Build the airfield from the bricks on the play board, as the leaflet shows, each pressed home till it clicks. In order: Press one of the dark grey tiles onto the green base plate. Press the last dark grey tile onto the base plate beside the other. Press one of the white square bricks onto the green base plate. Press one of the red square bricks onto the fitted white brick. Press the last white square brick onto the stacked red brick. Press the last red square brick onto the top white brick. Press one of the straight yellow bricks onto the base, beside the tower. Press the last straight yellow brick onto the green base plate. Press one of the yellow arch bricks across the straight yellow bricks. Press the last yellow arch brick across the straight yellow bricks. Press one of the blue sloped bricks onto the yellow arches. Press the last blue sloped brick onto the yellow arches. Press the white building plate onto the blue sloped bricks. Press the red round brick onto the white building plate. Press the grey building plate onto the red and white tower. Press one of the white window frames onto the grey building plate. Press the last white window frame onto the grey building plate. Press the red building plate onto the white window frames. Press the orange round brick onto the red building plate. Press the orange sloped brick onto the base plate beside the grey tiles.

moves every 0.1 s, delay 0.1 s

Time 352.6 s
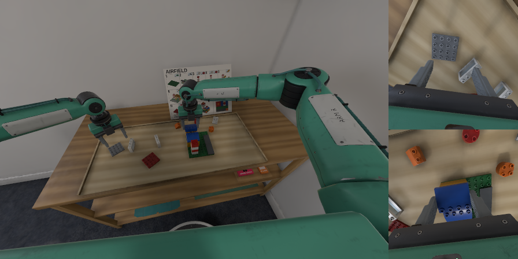C547 R496628369500600500599500516063e581552335 L405630347500600500577500564077e349557274

L494515499
L500503499501499500500
R501499499
hold
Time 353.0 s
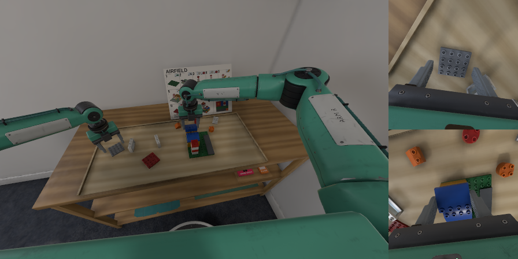C547 R496628369500600499599500516063e581552334 L400638347500600500575500567077e348560272

hold
hold
R502499499
R503499499 L503499500
hold
